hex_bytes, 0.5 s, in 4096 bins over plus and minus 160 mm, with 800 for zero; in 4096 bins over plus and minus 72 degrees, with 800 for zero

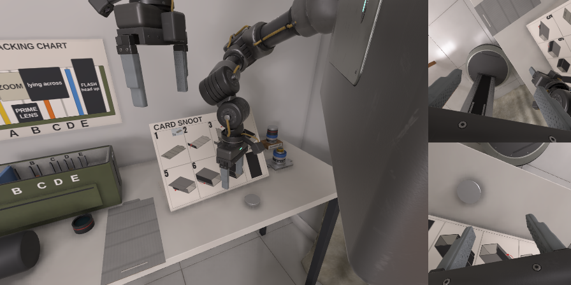R 48 365 510, 0 100 0, -55 0 -84, 77. L -90 67 353, 0 100 0, 40 0 92, 110. Base. Camera 492, -1 43 90, 100 3 0

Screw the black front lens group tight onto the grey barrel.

361BB084B8008072A84BD800800800800800800000800800800
